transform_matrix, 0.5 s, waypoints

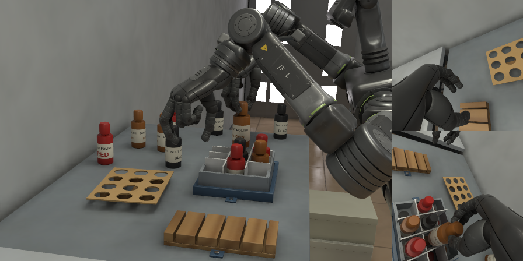R 415 181 984, 0 0 -100, 71 70 0, 19, tips 15 30 124, 24 64 125, 6 64 125, -10 42 56, -22 42 51. L 480 465 983, 0 0 -100, -91 -42 0, 44, tips 15 -17 124, 24 -76 125, 6 -76 125, -10 -41 66, -22 -40 59. Base. Camera 282 1369 1243, 19 -95 -26, -98 -21 2
right matrix: -0.704 0.710 0.004 0.415 0.710 0.704 0.000 0.181 -0.002 0.003 -1.000 0.984; gripper: 0.019; thumb: 0.015 0.030 0.124; index: 0.024 0.064 0.125; middle: 0.006 0.064 0.125; ring: -0.010 0.042 0.056; little: -0.022 0.042 0.051
left matrix: 0.421 -0.907 0.004 0.480 -0.907 -0.421 -0.001 0.465 0.002 -0.003 -1.000 0.983; gripper: 0.044; thumb: 0.015 -0.017 0.124; index: 0.024 -0.076 0.125; middle: 0.006 -0.076 0.125; ring: -0.010 -0.041 0.066; little: -0.022 -0.040 0.059
base: 0.000 0.000 0.000

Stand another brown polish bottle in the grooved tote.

right matrix: -0.704 0.710 0.019 0.414 0.710 0.704 0.017 0.180 -0.001 0.025 -1.000 0.923; gripper: 0.005; thumb: 0.017 0.055 0.115; index: 0.022 0.051 0.121; middle: 0.006 0.051 0.120; ring: -0.011 0.043 0.056
left little: -0.021 -0.039 0.059
